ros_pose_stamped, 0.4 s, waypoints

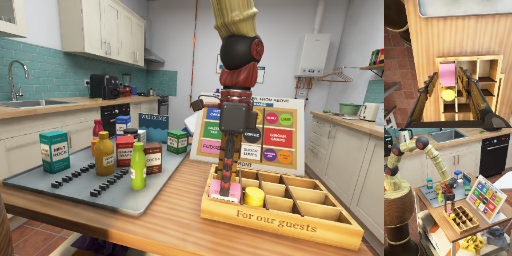R 433 -358 83, -1 0 -100, 100 1 -1, 55. Base. Camera 39 -360 288, 95 22 -22, 24 -97 7
pose: {position: {x: 0.4328, y: -0.3576, z: 0.0832}, orientation: {x: -0.703, y: -0.711, z: 0.003, w: 0.003}}
gripper: {position: 0.0554}
base: {forward: 0.0000, left: 0.0000, turn_left: 0.000}

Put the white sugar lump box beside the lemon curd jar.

pose: {position: {x: 0.4673, y: -0.3137, z: 0.1205}, orientation: {x: -0.642, y: -0.766, z: 0.003, w: 0.003}}
gripper: {position: 0.0624}
base: {forward: 0.0001, left: -0.0001, turn_left: 0.000}
